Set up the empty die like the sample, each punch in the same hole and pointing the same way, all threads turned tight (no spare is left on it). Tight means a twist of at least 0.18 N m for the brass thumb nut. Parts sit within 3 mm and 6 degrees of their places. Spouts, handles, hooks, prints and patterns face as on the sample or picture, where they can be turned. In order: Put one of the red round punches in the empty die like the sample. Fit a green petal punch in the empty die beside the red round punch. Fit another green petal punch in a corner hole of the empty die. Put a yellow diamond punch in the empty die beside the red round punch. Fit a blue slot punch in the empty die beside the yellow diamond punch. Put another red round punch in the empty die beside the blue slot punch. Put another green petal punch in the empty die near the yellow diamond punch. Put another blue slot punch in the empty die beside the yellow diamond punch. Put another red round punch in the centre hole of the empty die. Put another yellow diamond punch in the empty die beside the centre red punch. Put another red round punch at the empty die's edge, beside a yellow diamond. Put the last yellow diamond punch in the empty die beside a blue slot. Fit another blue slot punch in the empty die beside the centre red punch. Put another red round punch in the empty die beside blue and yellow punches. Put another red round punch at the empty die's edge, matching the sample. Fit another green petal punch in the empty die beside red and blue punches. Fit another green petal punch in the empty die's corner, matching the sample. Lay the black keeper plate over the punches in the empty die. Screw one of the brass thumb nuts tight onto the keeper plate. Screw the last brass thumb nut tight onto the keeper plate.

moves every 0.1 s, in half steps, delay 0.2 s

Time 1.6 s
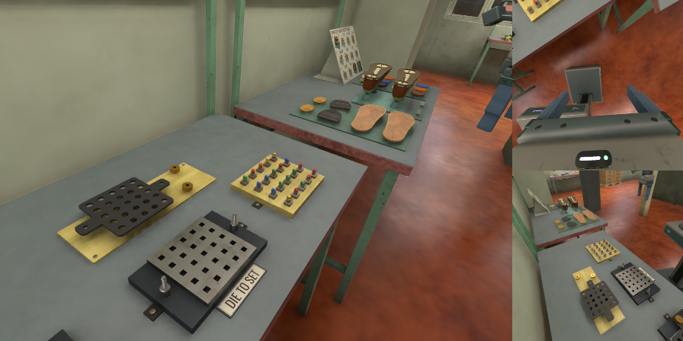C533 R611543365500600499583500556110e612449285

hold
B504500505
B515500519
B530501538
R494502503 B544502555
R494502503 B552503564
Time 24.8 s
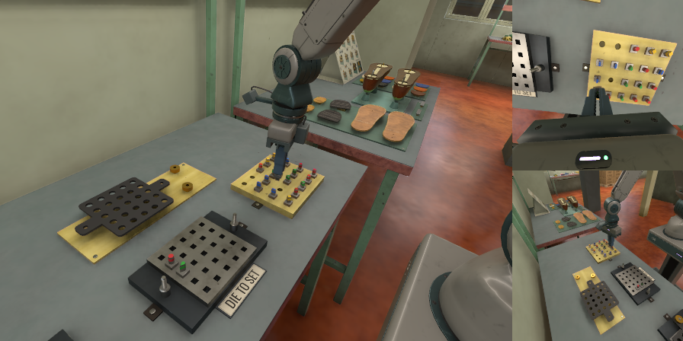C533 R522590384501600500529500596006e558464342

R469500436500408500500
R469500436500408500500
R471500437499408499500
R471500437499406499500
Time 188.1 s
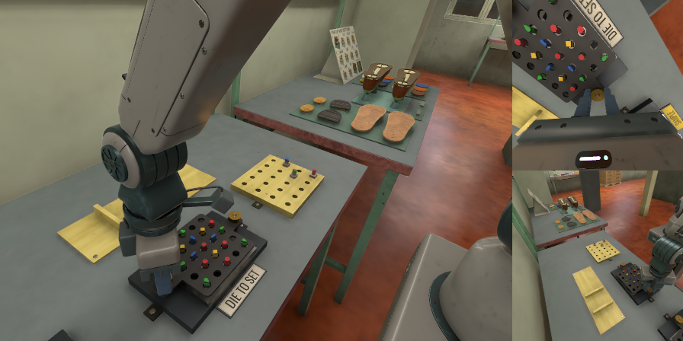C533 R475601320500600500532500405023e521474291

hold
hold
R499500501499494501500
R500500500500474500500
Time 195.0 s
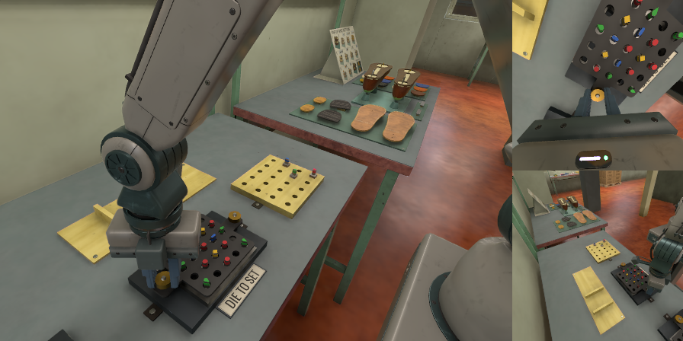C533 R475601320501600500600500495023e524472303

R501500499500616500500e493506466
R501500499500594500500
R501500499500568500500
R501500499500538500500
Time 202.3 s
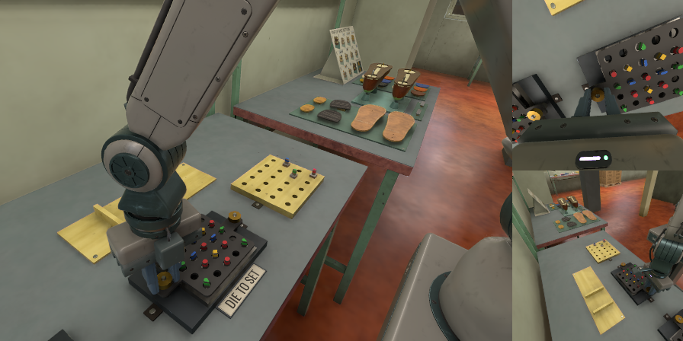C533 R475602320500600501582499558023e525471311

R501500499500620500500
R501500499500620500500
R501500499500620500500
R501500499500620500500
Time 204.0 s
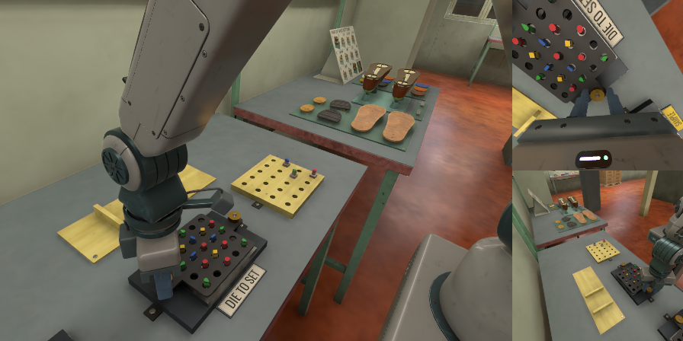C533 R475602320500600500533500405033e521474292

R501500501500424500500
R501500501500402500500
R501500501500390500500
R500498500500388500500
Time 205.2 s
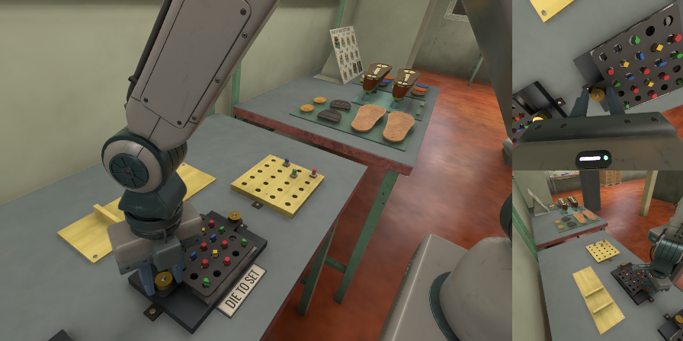C533 R475602320500600501577499564033e525472311

R501500501500390500500
R500500500500394500500
R500500500500412500500
R500500500500434500500
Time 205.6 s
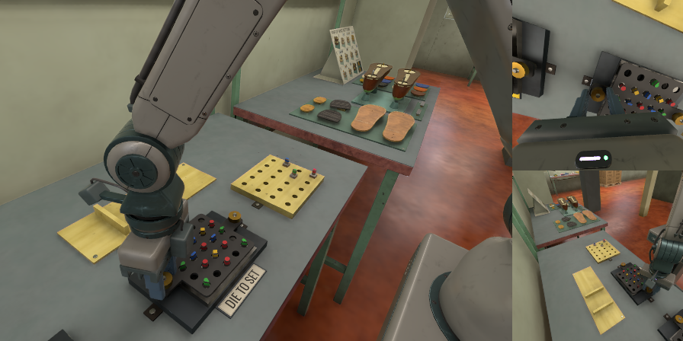C533 R475602320500600500506500600033e526472320

R501500501500464500500
hold
hold
hold
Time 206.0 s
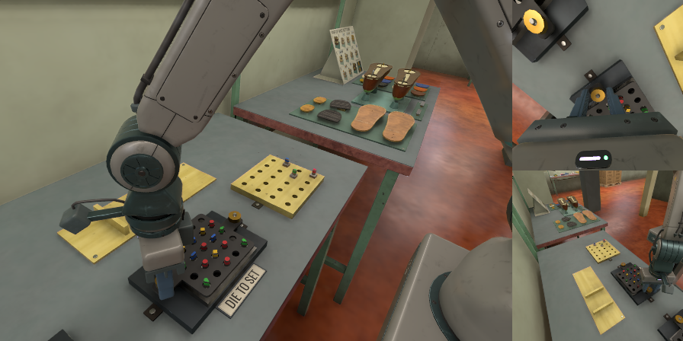C533 R475602320500600500458500591033e527473325

R500500500500500500467
hold
hold
hold
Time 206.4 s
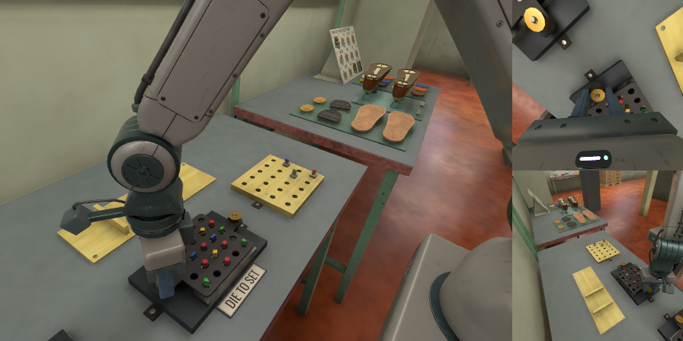C533 R475602320500600500457500590024e527473325

R501500499500514500500
R501500499500536500500
R501500499500564500500
R501500499499596499500
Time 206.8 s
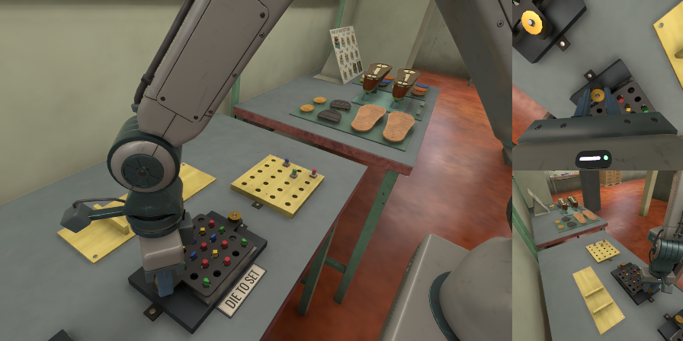C533 R475602320500600500464500593024e527473324

R501500499499614499500e493496466
R500500500500620500500
R500500500500604500500
R500500500500574500500
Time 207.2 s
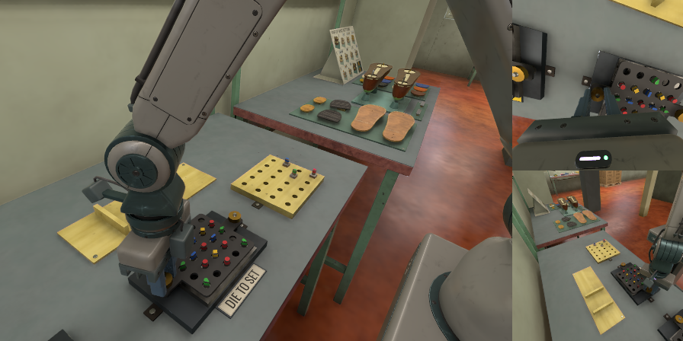C533 R475602320500600500531500595023e526472318

R500500500500550500500
R500500500500542500500
R500500500500540500500
R500500500500540500500
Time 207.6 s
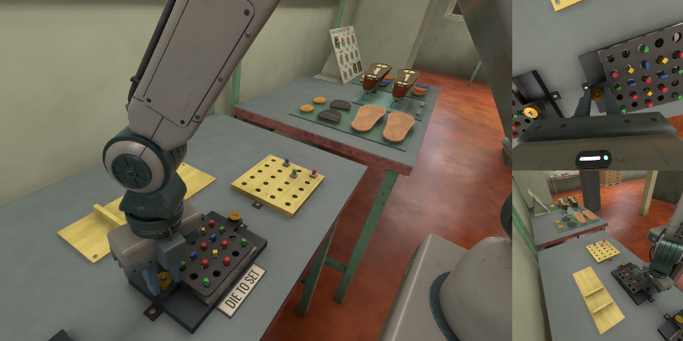C533 R475602320500600500574500568023e525472312

R500500500500542500500
R500500500500542500500
R500500500500540500500
R500500500500540500500
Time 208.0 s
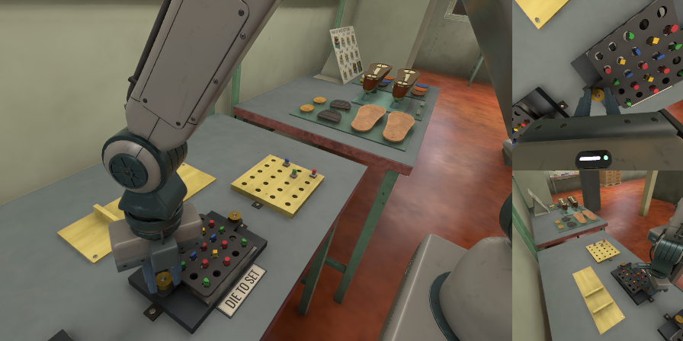C533 R475602320500600501590500543023e524472309

R500500500500542500500
R500500500500542500500
R500500500500542500500
R500500500499542501500
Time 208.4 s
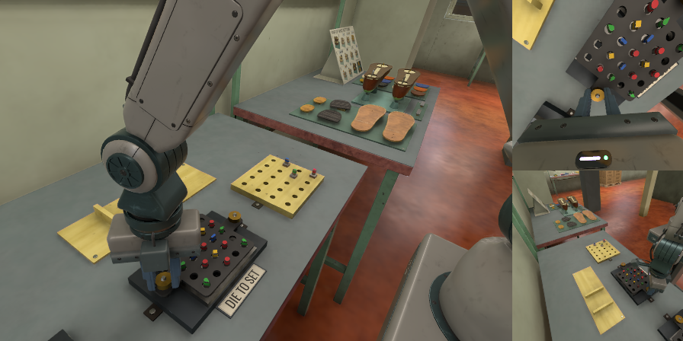C533 R475602320500600501599499516023e524472306

R500500500500496500500
hold
hold
hold
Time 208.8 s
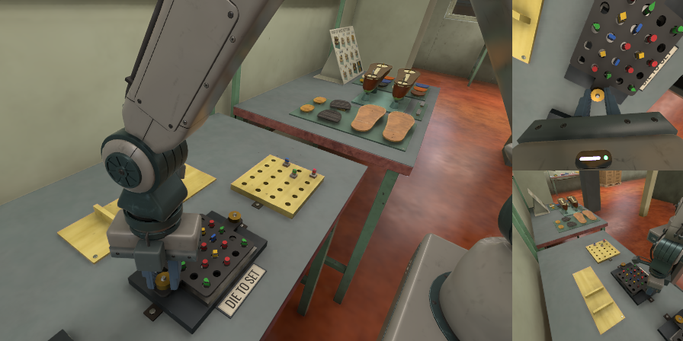C533 R475602320501600501600499505023e523472304

hold
R500500500500510500500
R500500503500522500500
R500500503500530500500
R500500503500530500500
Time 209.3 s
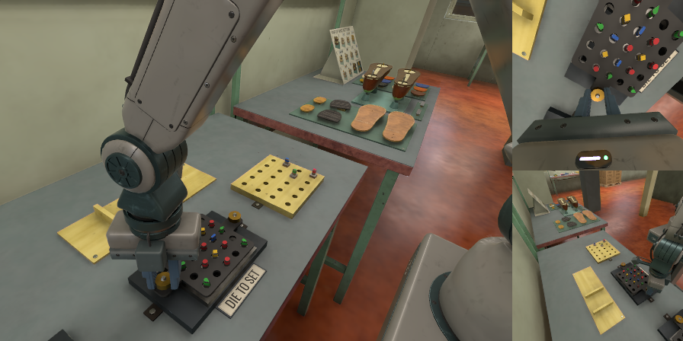C533 R475602320501600501600499504023e523472304

R501500501500524500500
R500500500500516500500
R500500500500496500500
hold
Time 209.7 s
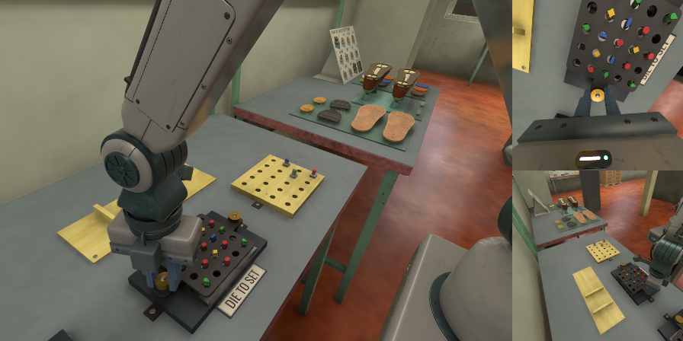C533 R475602320501600500599499486023e523472303

hold
hold
hold
R500500500500498500510
hold
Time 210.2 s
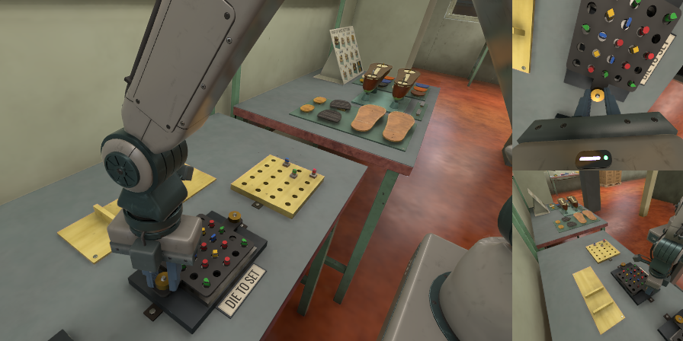C533 R475602320501600500599499487023e523472303

hold
hold
R500496500
R500488500
R500472500
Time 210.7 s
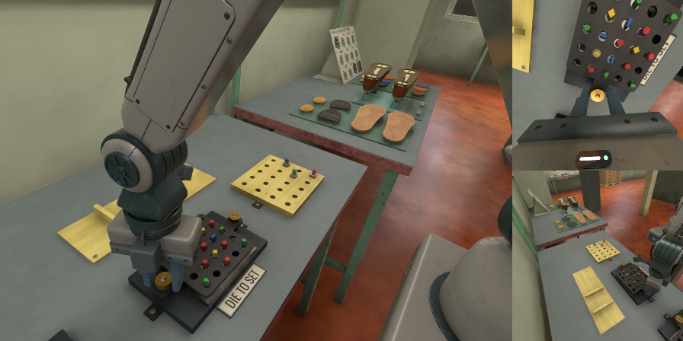C533 R475602320501600500599499488033e523472303

R501452501
R500434500
R500422500
R501418501
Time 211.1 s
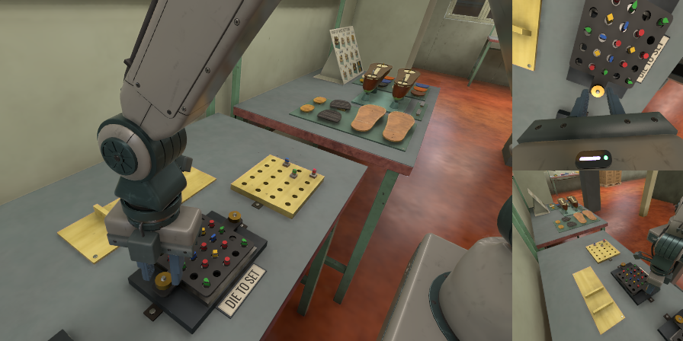C533 R475596320500600500599500488033e527469302

R501426501
R500442500
R500462500
R500478500
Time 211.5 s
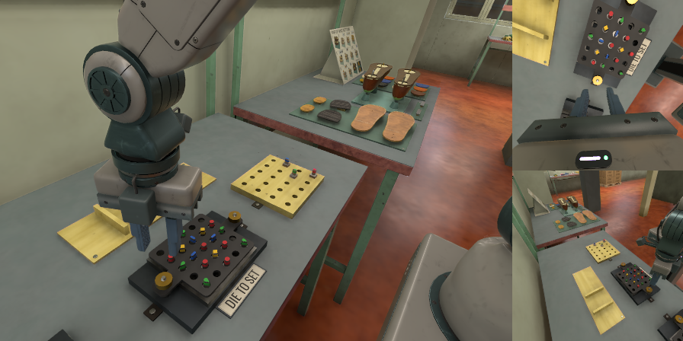C533 R475580320500600500599500488033e537462301

R500490500
hold
R500500500
hold
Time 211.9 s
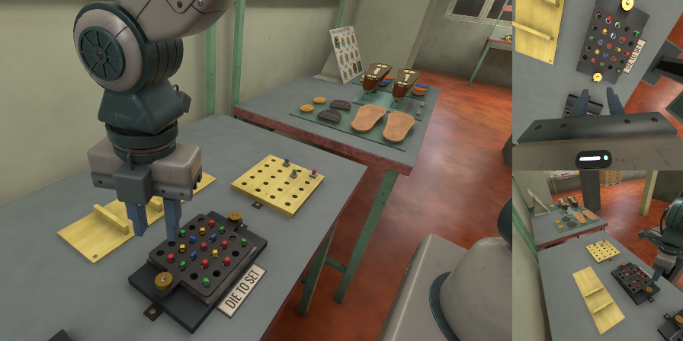C533 R475575320500600500599500488033e540460300

hold
hold
hold
hold
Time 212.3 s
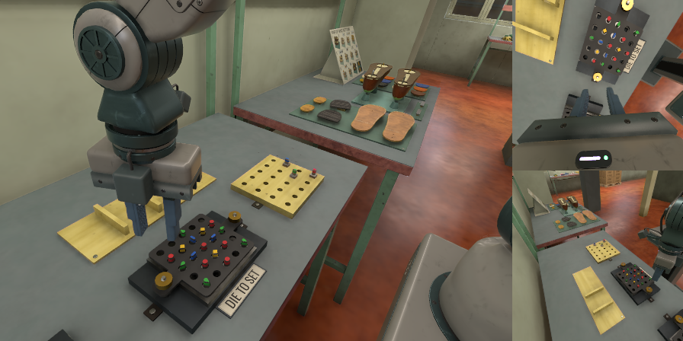C533 R475575320501600500599499488033e540460300

hold
hold
hold
hold
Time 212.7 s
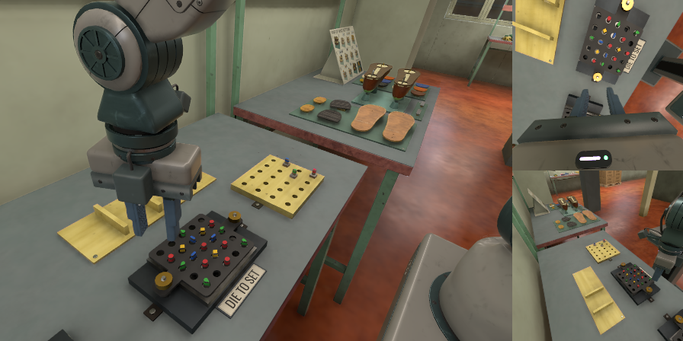C533 R475575320501600500599499488033e540460300

done
